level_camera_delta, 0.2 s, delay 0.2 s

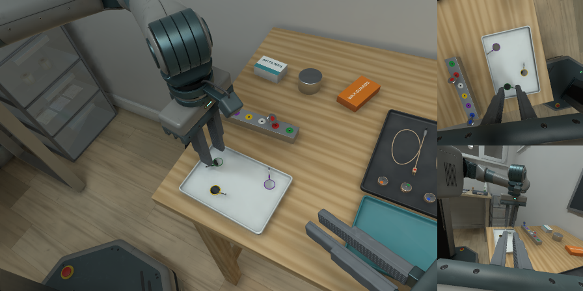R 73 422 157, -63 21 75, 77 0 64, 14. L -91 511 353, 0 100 1, -60 0 -80, 28. Camera 572, -12 81 58, 99 15 0

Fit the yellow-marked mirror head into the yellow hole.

R500500499 L495515445499505500500
